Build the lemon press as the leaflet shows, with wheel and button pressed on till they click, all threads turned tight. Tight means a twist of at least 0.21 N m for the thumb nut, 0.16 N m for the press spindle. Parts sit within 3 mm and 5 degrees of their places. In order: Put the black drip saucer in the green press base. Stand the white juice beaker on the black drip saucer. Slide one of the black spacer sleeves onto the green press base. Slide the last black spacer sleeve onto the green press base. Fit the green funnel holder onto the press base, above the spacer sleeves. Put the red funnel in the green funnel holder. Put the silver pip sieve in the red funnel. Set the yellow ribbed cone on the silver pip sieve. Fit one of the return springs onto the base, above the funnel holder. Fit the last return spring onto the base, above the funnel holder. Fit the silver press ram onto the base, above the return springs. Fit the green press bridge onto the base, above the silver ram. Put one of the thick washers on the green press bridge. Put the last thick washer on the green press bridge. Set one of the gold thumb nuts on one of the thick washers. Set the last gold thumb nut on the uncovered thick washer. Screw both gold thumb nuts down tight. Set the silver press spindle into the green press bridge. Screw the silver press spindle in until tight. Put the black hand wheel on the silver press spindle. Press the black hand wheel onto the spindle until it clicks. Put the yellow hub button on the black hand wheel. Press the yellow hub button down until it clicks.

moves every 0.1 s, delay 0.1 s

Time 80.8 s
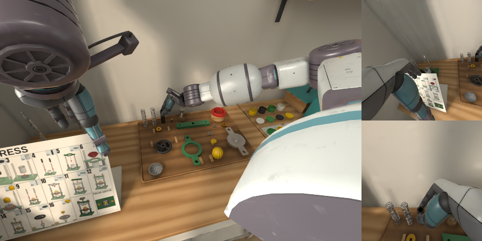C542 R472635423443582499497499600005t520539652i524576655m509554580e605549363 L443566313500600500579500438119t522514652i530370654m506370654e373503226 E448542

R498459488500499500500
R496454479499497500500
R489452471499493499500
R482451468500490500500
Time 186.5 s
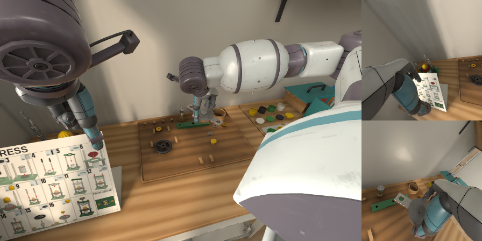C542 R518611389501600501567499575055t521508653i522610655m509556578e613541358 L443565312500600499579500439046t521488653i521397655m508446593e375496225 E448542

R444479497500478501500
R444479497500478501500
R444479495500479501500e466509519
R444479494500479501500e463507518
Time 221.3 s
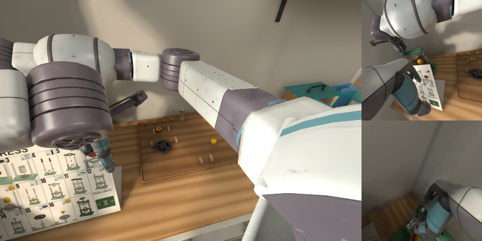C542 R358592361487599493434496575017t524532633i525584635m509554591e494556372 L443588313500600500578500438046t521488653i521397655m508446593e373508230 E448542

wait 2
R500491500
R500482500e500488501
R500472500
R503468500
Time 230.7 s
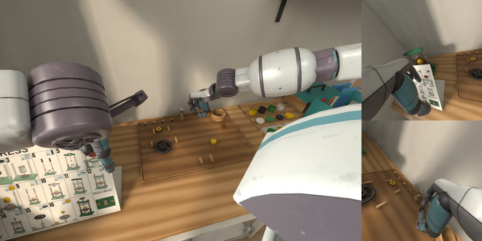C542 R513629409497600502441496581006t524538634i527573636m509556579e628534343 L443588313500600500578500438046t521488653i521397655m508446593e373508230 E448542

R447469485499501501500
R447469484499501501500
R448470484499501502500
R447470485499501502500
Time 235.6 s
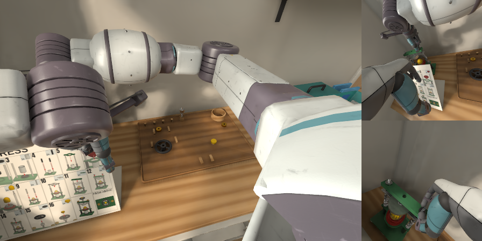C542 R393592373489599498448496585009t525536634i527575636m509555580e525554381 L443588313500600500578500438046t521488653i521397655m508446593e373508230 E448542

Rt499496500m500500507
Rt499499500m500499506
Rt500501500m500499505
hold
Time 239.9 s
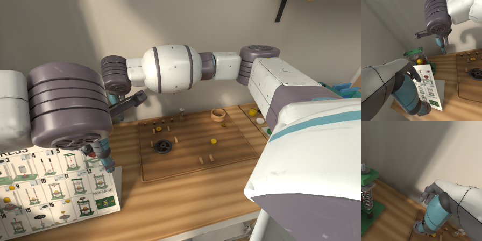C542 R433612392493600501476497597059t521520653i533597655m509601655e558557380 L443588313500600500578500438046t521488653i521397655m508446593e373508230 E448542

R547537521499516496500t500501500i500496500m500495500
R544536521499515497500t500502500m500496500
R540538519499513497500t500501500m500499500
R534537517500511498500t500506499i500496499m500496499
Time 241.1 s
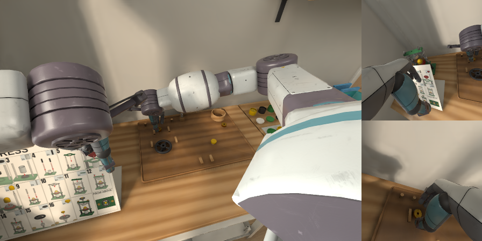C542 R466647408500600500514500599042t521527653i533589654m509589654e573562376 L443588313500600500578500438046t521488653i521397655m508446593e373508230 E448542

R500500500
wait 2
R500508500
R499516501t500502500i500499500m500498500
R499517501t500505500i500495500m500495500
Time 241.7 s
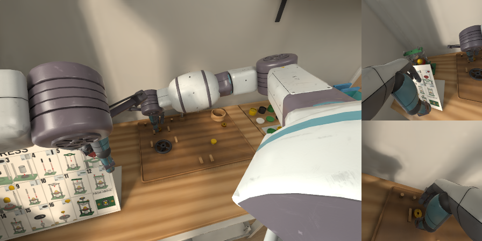C542 R466648408500600500514500599042t521527653i533589654m509589654e573563376 L443588313500600500578500438046t521488653i521397655m508446593e373508230 E448542

R499512501501500500500t500508500i500492500m500492500
R500506500t500510500i500490500m500490500
Rt500511500i500490500m500489500
Ri500495500m500495500
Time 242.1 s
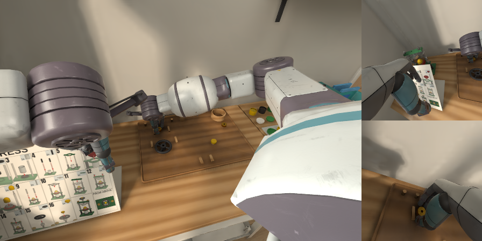C542 R465653408500600501514499599027t521534653i533581655m509581655e572565376 L443588313500600500578500438046t521488653i521397655m508446593e373508230 E448542

Rt500502499i500499500m500499499
Rt501506498i500498499m500497498
Rt501511496i499495498m500494497
Rt501513496i499494498m500493497
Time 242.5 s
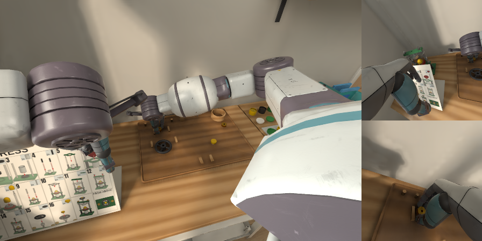C542 R465653408500600501514499599023t521536654i534578655m509579655e572565376 L443588313500600500578500438046t521488653i521397655m508446593e373508230 E448542

Rt501514496i499494498m499492497
hold
Rt501513497
hold
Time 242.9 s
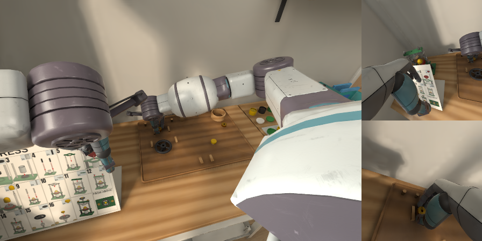C542 R465653408500600501514499599021t522537653i534578654m509578654e572565376 L443588313500600500578500438046t521488653i521397655m508446593e373508230 E448542

hold
R500493500
R499484500
R494475499
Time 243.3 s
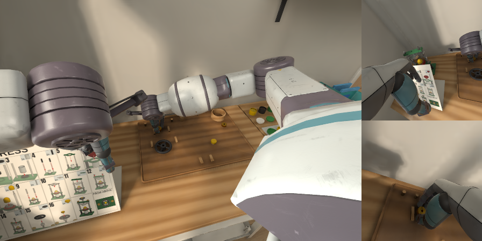C542 R465651408500600501514499599021t522537653i534578654m508578654e572565376 L443588313500600500578500438046t521488653i521397655m508446593e373508230 E448542

R488469496
R477463493
R469460491500499500500e477493507
R461457489500497500500e470492508
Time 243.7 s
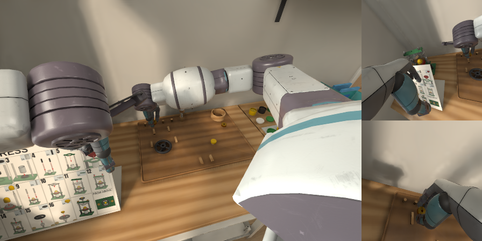C542 R458637406500600501514499599021t522537653i534578654m508578654e570563377 L443588313500600500578500438046t521488653i521397655m508446593e373508230 E448542

R457455487500496500500e465493508
R455456487500496500500e461494507
R454457487499496500500e459494506
R453457487500495500500e457491505
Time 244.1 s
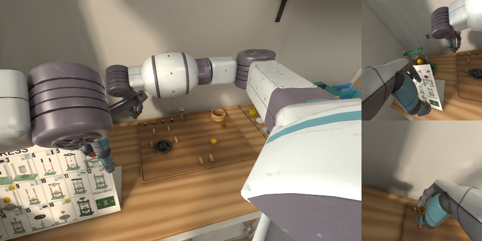C542 R440618401499600501509499600021t522537653i534578654m508578654e555560380 L443588313500600500578500438046t521488653i521397655m508446593e373508230 E448542

R453459486500495500500
R453460486500495500500
R452461485500494500500
R451461485500494500500e452487497
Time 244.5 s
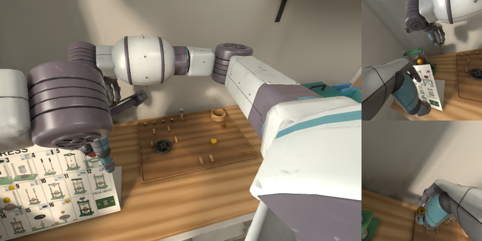C542 R419600394500600500501500600021t522537653i534578654m508578654e536556381 L443588313500600500578500438046t521488653i521397655m508446593e373508230 E448542

R450462484500494500500e452483495
R450464483500495500500e452483493
R450466481501495501500e450484490
R448469479501495501500e450485487
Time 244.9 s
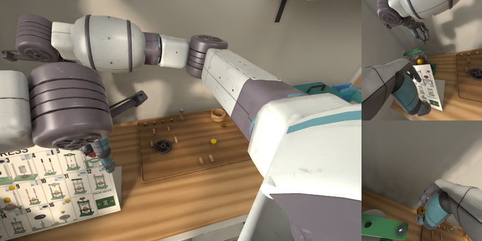C542 R398584387500600500493500600021t522537653i534578654m508578654e515549379 L443588313500600500578500438046t521488653i521397655m508446593e373508230 E448542

R448471477500495501500e449484484
R448478473500495500500e449487481
R448483470500495501500e451489479
R453493466501496501500e457494479
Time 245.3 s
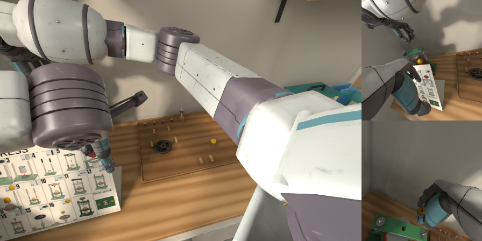C542 R375573376500600500485500599021t522537653i534578654m508578654e492543372 L443588313500600500578500438046t521488653i521397655m508446593e373508230 E448542

R460502466501497501500e461499479
R470511471500498501500e471504483
R480516479500498501500e482506489
R491518489
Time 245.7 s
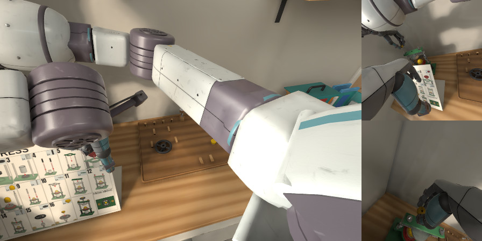C542 R359575363500600500481500598021t522537653i534578654m508578654e476542364 L443588313500600500578500438046t521488653i521397655m508446593e373508230 E448542

R497515496
R500508500
hold
hold
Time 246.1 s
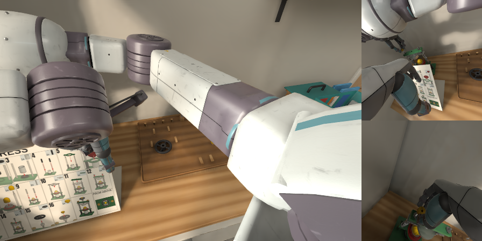C542 R357580361499600500481500598021t522537653i534578654m508578654e473545362 L443588313500600500578500438046t521488653i521397655m508446593e373508230 E448542

hold
Rt500513497m500493498
hold
hold
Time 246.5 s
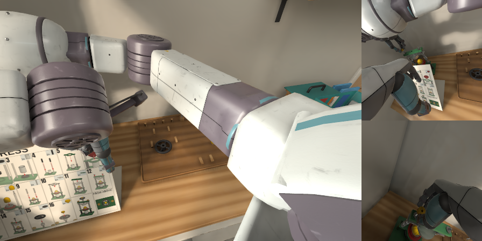C542 R357580361499600500480500598021t521537653i534577654m509578655e474545362 L443588313500600500578500438046t521488653i521397655m508446593e373508230 E448542

R500501500
R500501499
R500501499500499499500
R500501499
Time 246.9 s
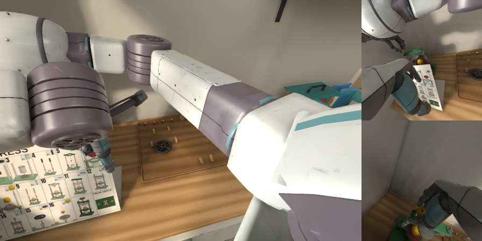C542 R357580361499600500480500598021t521537653i534577654m509578655e474545362 L443588313500600500578500438046t521488653i521397655m508446593e373508230 E448542

R500504500500500500500
R500507500
R500508500
R500507500
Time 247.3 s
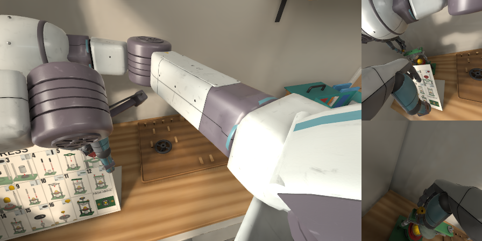C542 R357582361500600500480500598021t521537653i534577654m509578655e474546362 L443588313500600500578500438046t521488653i521397655m508446593e373508230 E448542

hold
hold
hold
hold
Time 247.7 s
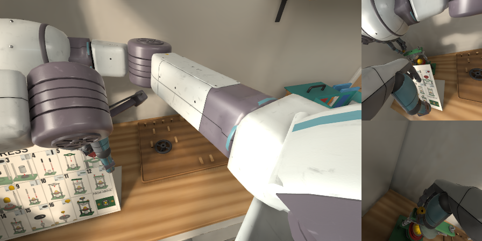C542 R357584361500600500480500598021t521537653i534577654m509578655e474547362 L443588313500600500578500438046t521488653i521397655m508446593e373508230 E448542

R500502500
R500505500t500510498i499495499m500494498
Rt500503499i500498499m500498499
Rt501500500i500501500m500501500
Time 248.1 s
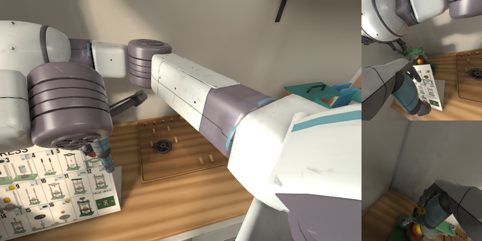C542 R357585361500600500480500598021t521536653i533577654m509578655e474548362 L443588313500600500578500438046t521488653i521397655m508446593e373508230 E448542

Rt500499500
Ri500501500m500501500
Rt500499500i500501500m500501500
Rt500497500i500503500m500503500
Rt500493499i500507500m500508499
Rt500495499i500506500
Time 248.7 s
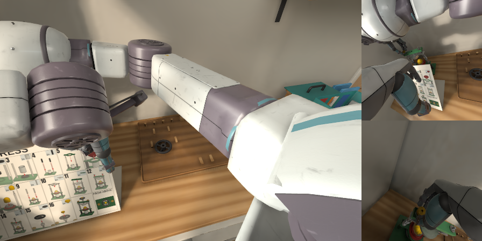C542 R357585361500600500480500598028t521533653i534581654m509582655e474548362 L443588313500600500578500438046t521488653i521397655m508446593e373508230 E448542

Rt500498500m500504500
hold
Rm500499500
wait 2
R500492500
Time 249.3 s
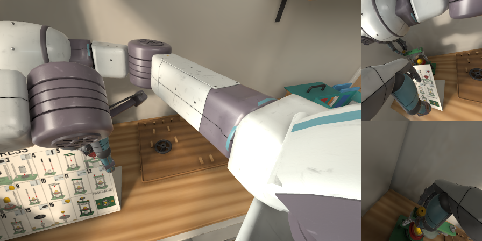C542 R357585361500600500480500598037t521529653i534586654m509586654e474548362 L443588313500600500578500438046t521488653i521397655m508446593e373508230 E448542

R501483500
R507476502500499500500e506486504
R516476504500497500500e516486510
R533480509500495500500e532492519
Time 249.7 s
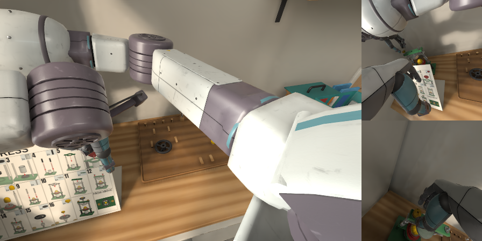C542 R360578361500600500479500598037t521529653i534586654m509586654e475545363 L443588313500600500578500438046t521488653i521397655m508446593e373508230 E448542

R548487514500493500500t500498500i500502500m500502500e547498526
R558495518500491500500i500503500m500503500e560503529
R562500518499490500500e567505527
R564504518499489499500t501499500e571506523
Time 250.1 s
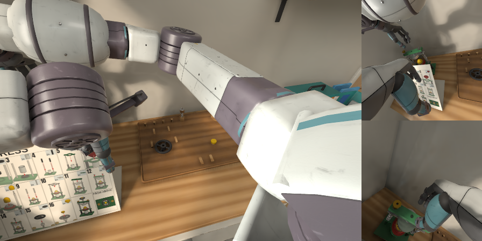C542 R380573367499600501468498595040t521528653i534588654m509589654e494543373 L443588313500600500578500438046t521488653i521397655m508446593e373508230 E448542

R564508518499488499500e576507519
R563512518499487499500e578508514
R563512518499486499500e579507508
R563514518499486499500e583506503
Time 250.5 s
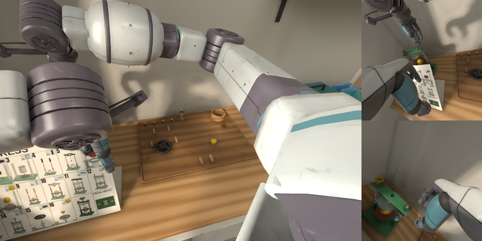C542 R407576375499600501451499587042t522527653i534589654m509589654e526546381 L443588313500600500578500438046t521488653i521397655m508446593e373508230 E448542

R563516519499486500500e582504496
R562517519499485500500e583502490
R562517519499484500500
R562520518499484499500
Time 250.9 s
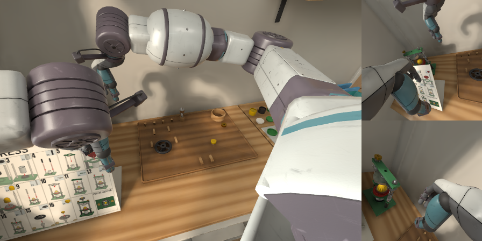C542 R434583383500600501433499574042t522527653i534589654m509589654e561548380 L443588313500600500578500438046t521488653i521397655m508446593e373508230 E448542

R561519518499484500500
R561520518499484500500
R561521519500484500500
R560522518500484500500
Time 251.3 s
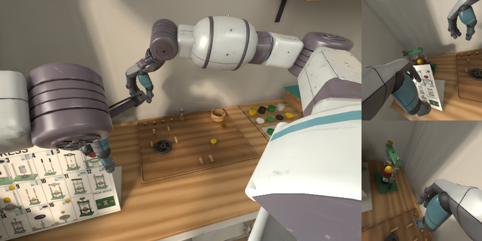C542 R461592390500600501417499555042t522527653i534589654m509589654e594546370 L443588313500600500578500438046t521488653i521397655m508446593e373508230 E448542

R560523518499484500500
R560524519499484500500e544487467
R560524519499484500500e537491469
R559525518499485500500e530490472
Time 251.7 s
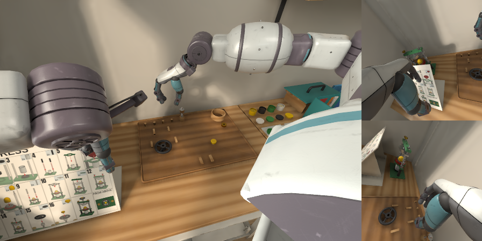C542 R487602398500600502406500533042t522527653i534589654m509589654e617539355 L443588313500600500578500438046t521488653i521397655m508446593e373508230 E448542

R559525517499485500500e524492476
R559526517499486499500
R558525518500486500500
R558529516500486499500
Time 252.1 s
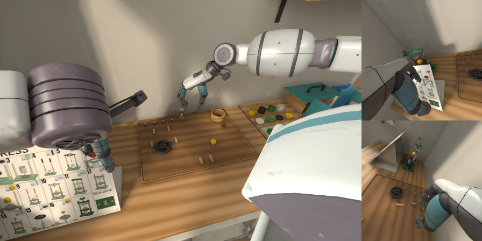C542 R512613406500600501401500512042t522527653i534589654m509589654e628536344 L443588313500600500578500438046t521488653i521397655m508446593e373508230 E448542

R557529516500487499500
R556531515500488499500e507506492
R554532514500489499500
R550533513500490499500
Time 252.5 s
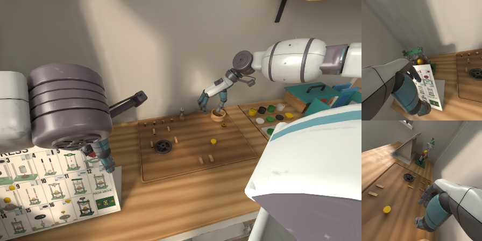C542 R537626412500600501400500492042t522527653i534589654m509589654e633537338 L443588313500600500578500438046t521488653i521397655m508446593e373508230 E448542

R544534511500492499500
R532534508500494499500
R521531505500495499500
R510525502
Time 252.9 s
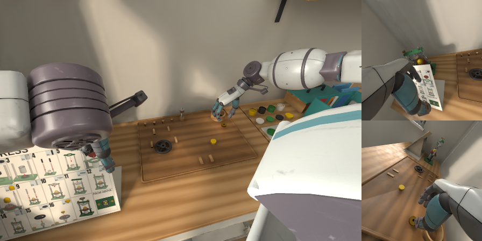C542 R554641416499600500402499481042t522527653i534589654m509589654e632539339 L443588313500600500578500438046t521488653i521397655m508446593e373508230 E448542

R503519501
R501510500
hold
hold
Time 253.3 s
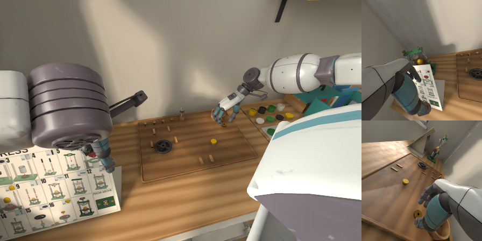C542 R556647417500600500402500480042t522527653i534589654m509589654e630540342 L443588313500600500578500438046t521488653i521397655m508446593e373508230 E448542

hold
R500500500500499500500
hold
hold
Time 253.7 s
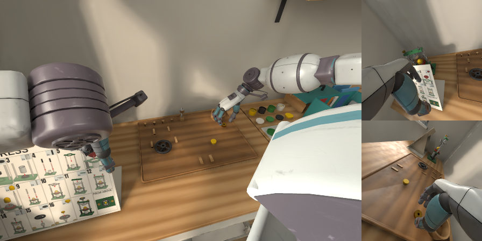C542 R556647417500600500402500479042t522527653i534589654m509589654e630540342 L443588313500600500578500438046t521488653i521397655m508446593e373508230 E448542

hold
R499508500
R499516501t500502500i500499500m500498500
R499516501t500506500i500495500m500495500
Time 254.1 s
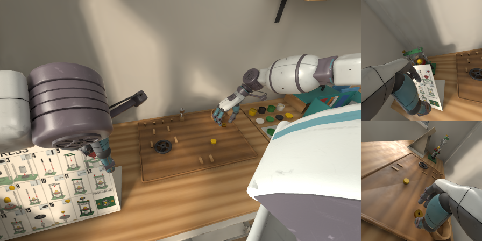C542 R556650417500600500402500479042t522527653i534589654m509589654e630541343 L443588313500600500578500438046t521488653i521397655m508446593e373508230 E448542

R500512501t500509500i500492500m500492500
Rt500510500i500490500m500490500
R500501500t500510500i500490500m500489500
Rt500500499i500501500m500501500
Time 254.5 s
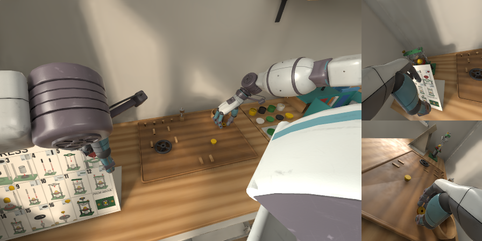C542 R556654417500600500402500479023t522536654i534579655m509580655e628541344 L443588313500600500578500438046t521488653i521397655m508446593e373508230 E448542

Rt500503498i499502499m500500498
Rt500509496i499500498m500498497
Ri499497499m500496498
Rt500509498i500496499m500494498
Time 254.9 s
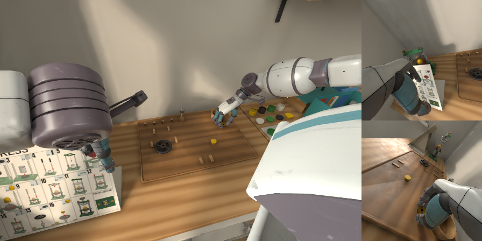C542 R556654417500600500402500479021t522539652i533579653m509581654e628541344 L443588313500600500578500438046t521488653i521397655m508446593e373508230 E448542

hold
hold
R500500500i499496499
Rm499494498
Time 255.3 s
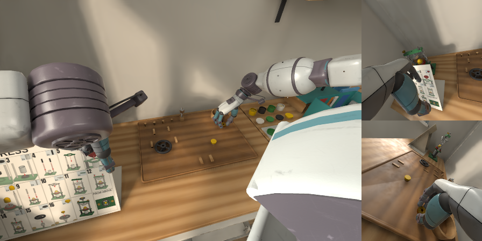C542 R556654417500600500402500479021t522539652i534579653m509581654e628541345 L443588313500600500578500438046t521488653i521397655m508446593e373508230 E448542

hold
hold
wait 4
Li501499500m500500501
Lt500506501i503492501m499499514
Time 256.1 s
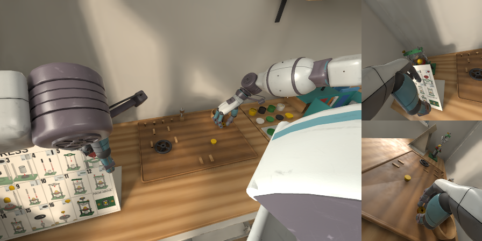C542 R556654417500600500402500479021t522538652i533578653m508580654e628541344 L443588313500600500578500438046t521488653i521397655m508446593e373508230 E448542

Lt500515501i506482501m498483540
Lt500522499i508482500m499447555
Lt500519497i508487498m501431542
Li506491498m502450517
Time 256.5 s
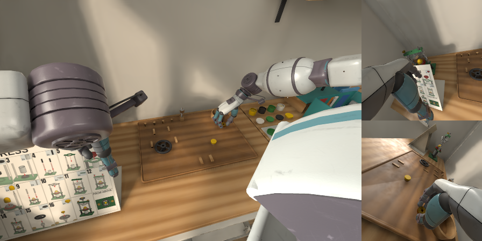C542 R556654417500600500402500479021t522538652i533578653m508580654e628541345 L443588313500600500578500438092t521507654i529378655m506412647e373508230 E448542

Lm502474502
Lm501489500
hold
hold
